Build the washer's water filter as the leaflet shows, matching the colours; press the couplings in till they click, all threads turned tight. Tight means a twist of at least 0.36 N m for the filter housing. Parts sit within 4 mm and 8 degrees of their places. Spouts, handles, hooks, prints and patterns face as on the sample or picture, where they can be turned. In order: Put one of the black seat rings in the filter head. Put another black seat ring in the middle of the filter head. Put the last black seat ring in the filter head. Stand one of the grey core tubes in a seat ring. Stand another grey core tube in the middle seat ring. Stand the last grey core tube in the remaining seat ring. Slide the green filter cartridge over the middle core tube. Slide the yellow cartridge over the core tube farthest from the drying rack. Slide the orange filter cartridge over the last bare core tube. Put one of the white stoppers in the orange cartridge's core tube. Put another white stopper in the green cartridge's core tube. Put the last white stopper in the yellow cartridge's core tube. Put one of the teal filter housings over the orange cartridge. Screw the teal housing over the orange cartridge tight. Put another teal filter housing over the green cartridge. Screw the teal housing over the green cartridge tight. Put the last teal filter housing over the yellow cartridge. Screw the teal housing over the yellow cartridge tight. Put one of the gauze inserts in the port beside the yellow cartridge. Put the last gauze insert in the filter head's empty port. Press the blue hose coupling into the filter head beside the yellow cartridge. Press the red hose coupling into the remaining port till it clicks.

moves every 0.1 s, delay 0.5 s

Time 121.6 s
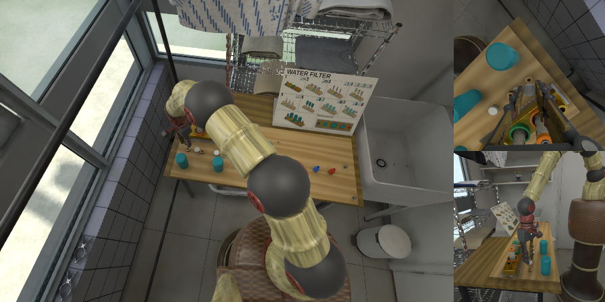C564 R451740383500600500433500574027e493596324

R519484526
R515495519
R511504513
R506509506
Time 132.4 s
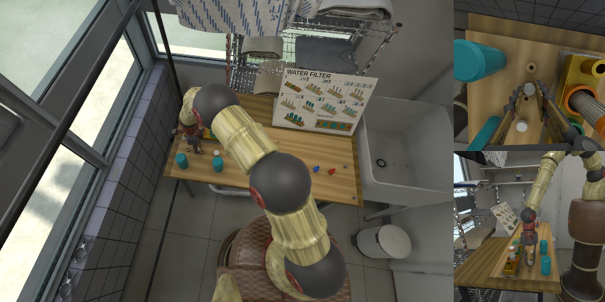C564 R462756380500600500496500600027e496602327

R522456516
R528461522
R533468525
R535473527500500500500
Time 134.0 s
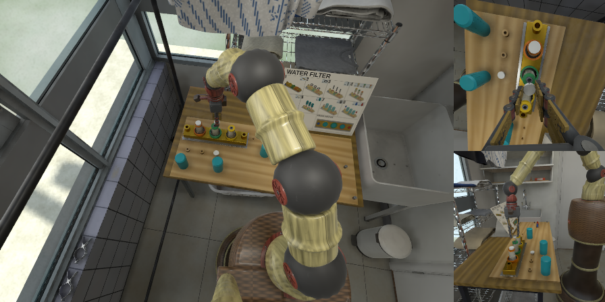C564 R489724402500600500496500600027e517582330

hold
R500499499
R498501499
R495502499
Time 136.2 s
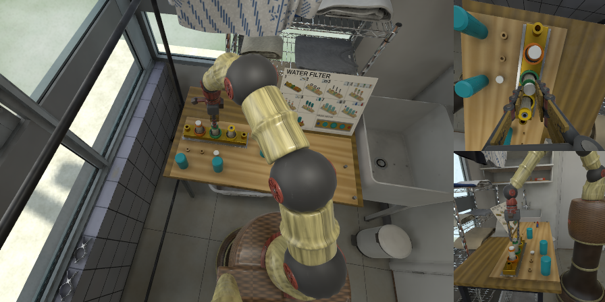C564 R486728403500600500496500600027e515586332

R502509497
R502510497
R502511496
R502511496
hold
R502512495
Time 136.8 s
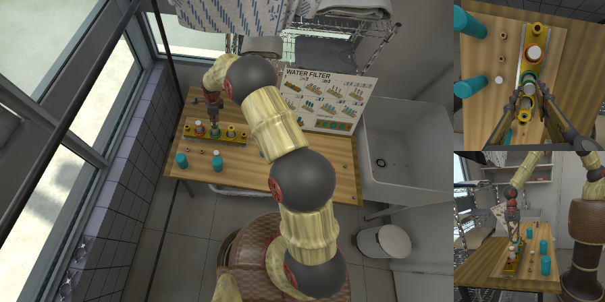C564 R485729404500600501496499600027e514587332

hold
hold
hold
hold
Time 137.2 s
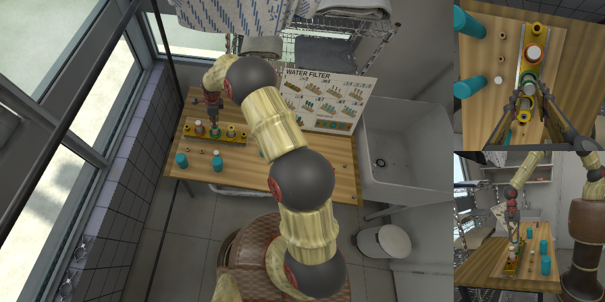C564 R485729404500600501496499600027e514588333

R503512495
R503513495
R503514494
R503515494
R503515494
hold
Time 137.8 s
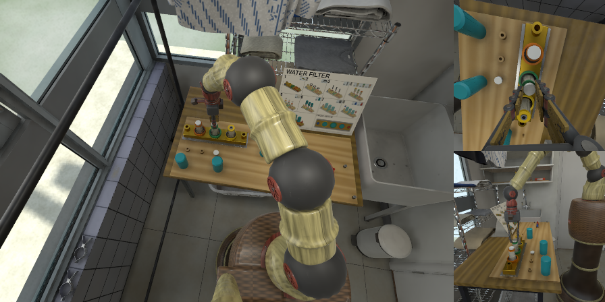C564 R485730404500600501496499600027e514588334

hold
hold
R503511495
R503509495
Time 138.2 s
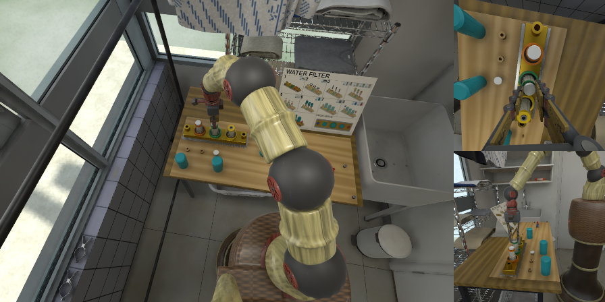C564 R485730405499600501496499600027e514589334

R502505495
R502502496499500500511
R502500496
R502499496
hold
R501497498
hold
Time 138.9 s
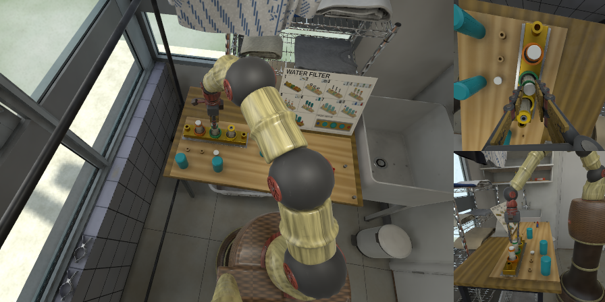C564 R485730404499600501496499600027e514589333

hold
hold
hold
R501498499
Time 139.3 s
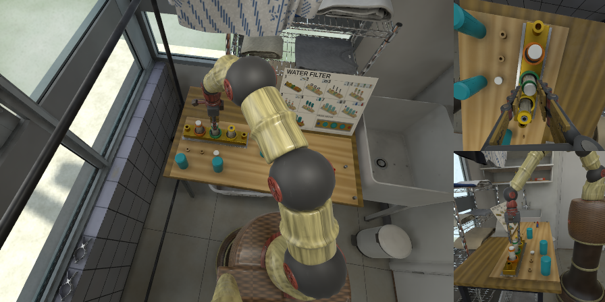C564 R486731402500600500496500600038e515588332

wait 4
R501494499
R501488498501500500503
R501481495
R502479489500500500500
R502484478499499500500
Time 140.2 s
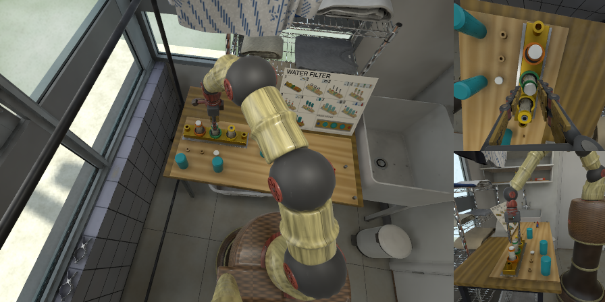C564 R486731402500600500496500600038e515588332

R502492468499497500500
R502503460500497500500
R503511458500497500500
R503522462499497500500
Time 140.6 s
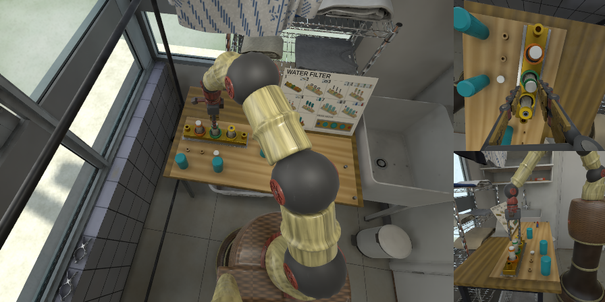C564 R486725401500600501496499600038e515584330

R502529470499497500500
R502535480
R501535488500498500500
R501531493
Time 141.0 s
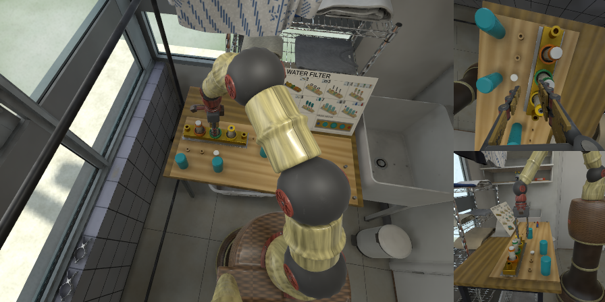C564 R487724387500600501492499600041e515576324

R501525496
R501517498
R501510498
R501504500
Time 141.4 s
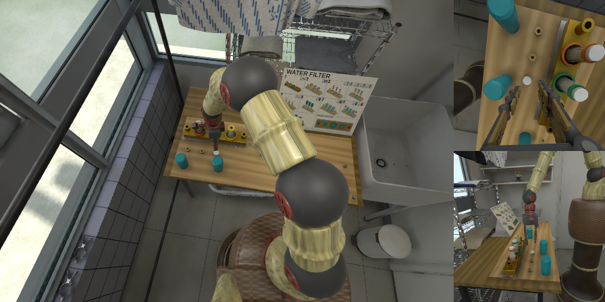C564 R487738377500600500488500599041e513580323

hold
R501500499
hold
hold
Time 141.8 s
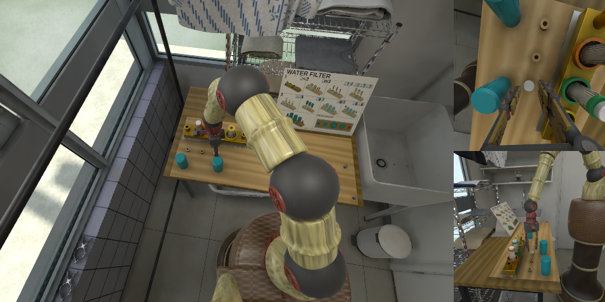C564 R487749375500600500487500599041e511589326

hold
R501503498
R502507497
R502510497
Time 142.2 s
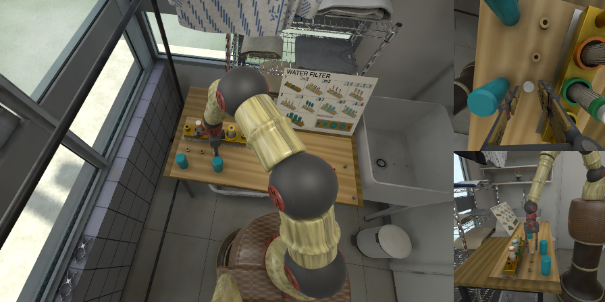C564 R487750375500600500487500599041e510590327

R501508499500500500460
R501505499
R501501499
hold
R501498499
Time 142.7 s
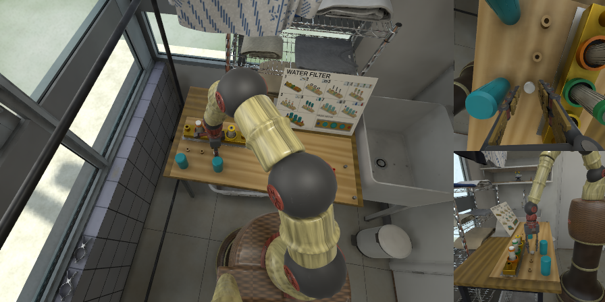C564 R487752375500600500487500599041e510592328

hold
hold
hold
hold
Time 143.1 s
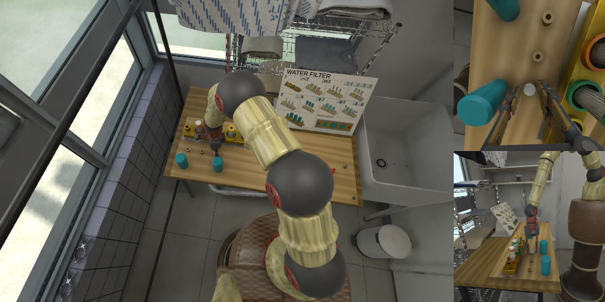C564 R487756375500600500487500599037e510594329

R501493499
R501487499
R502476500
R503467501
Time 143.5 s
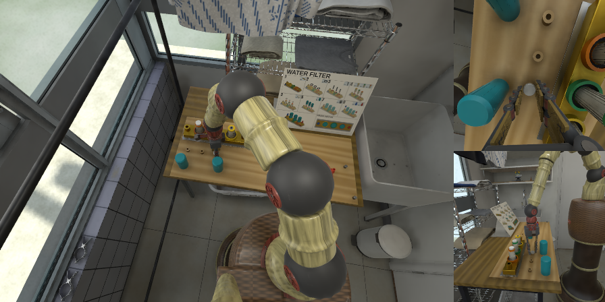C564 R487756375500600500487500599027e509594329

R507458506
R512454511500500500500
R519456518
R524461524
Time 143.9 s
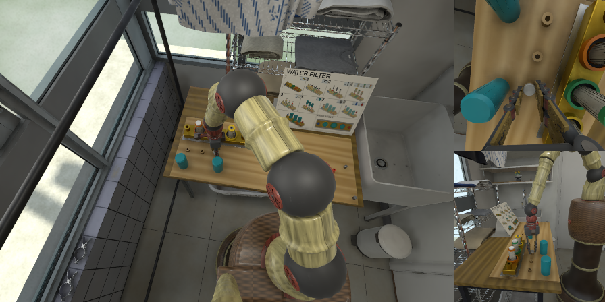C564 R487753375500600500487500599027e510592328

R528468529
R529473530
R528480528
R526486525
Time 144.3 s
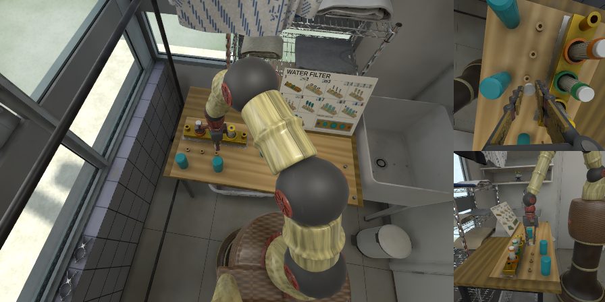C564 R490737378499600501487499599027e515580324

R520497519
R514505514
R508510506
R503509501
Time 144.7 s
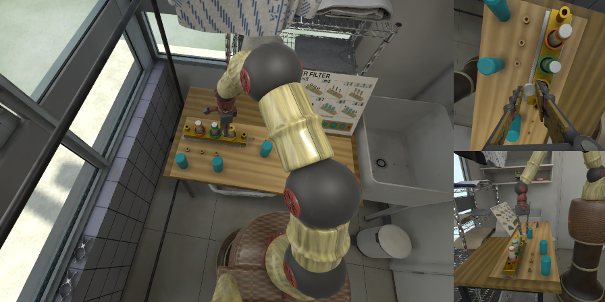C564 R501723390499600500487500599027e523574324

R501506499
R501502498
R501500499
hold
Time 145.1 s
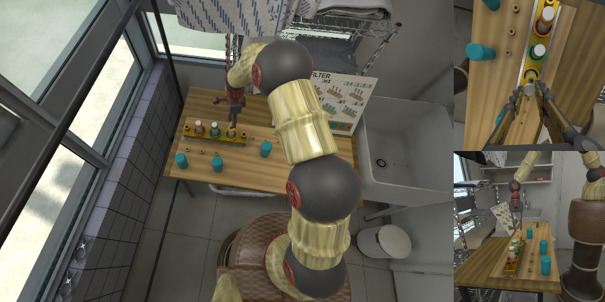C564 R509721399500600500487500599027e528576328

R501499499
hold
hold
R500499499
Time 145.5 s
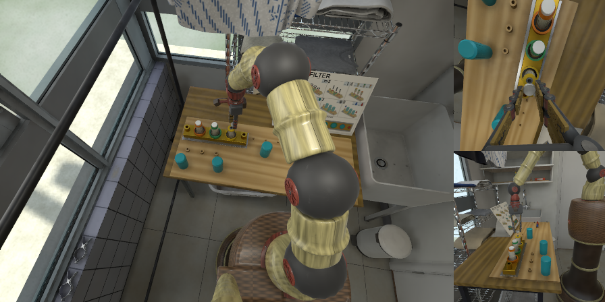C564 R510725399500600500487500599027e528578329

R498500499
R495501498
R493501498
R494501498
R497501499
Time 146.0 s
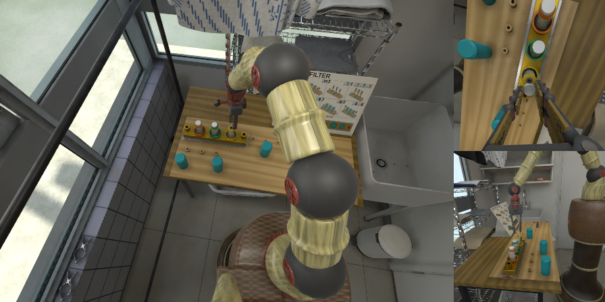C564 R510725399500600500487500599027e528578330

R500501499
R501500498
R501500498
hold
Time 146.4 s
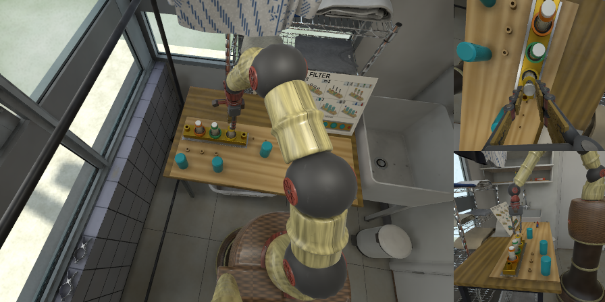C564 R508726399500600500487500599027e527579330

R501500499
R501500499
R501501499
R501501499
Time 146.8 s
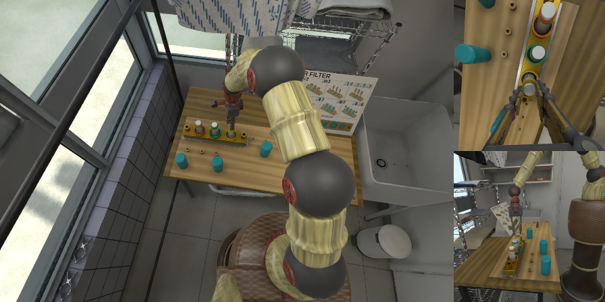C564 R507727399500600500487500599027e526580330

R501500498
R501500498
hold
hold
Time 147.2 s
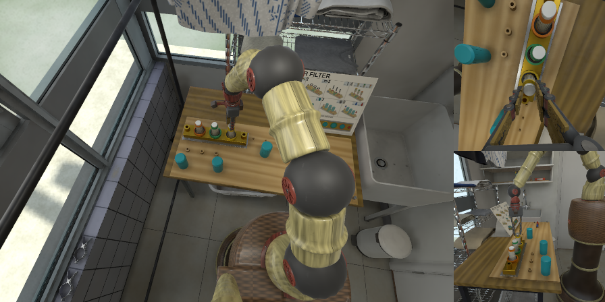C564 R507728399500600500487500599027e526581331

hold
R501501498
R501503497
R502505497
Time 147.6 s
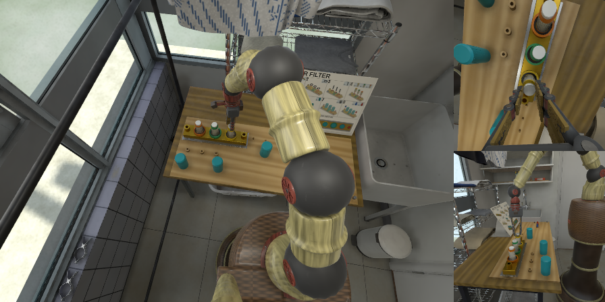C564 R507728400500600500487500599027e526581331

R502507497
R501507498
R501508497
R501509497
R502509497
hold
R502508496
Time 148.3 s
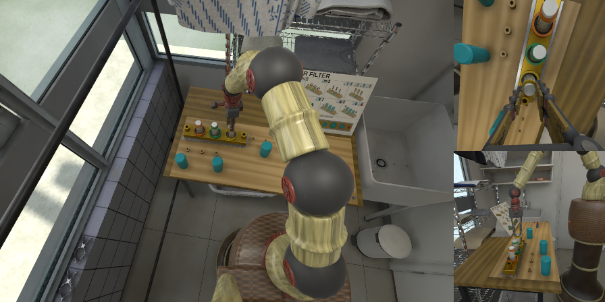C564 R507729400500600500487500599027e526582332

hold
hold
hold
R501504497
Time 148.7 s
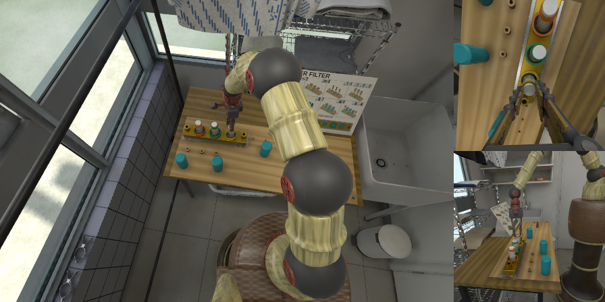C564 R507730400500600501487499599027e525583333

R501502497500500500511
R501500498
R501499498
hold
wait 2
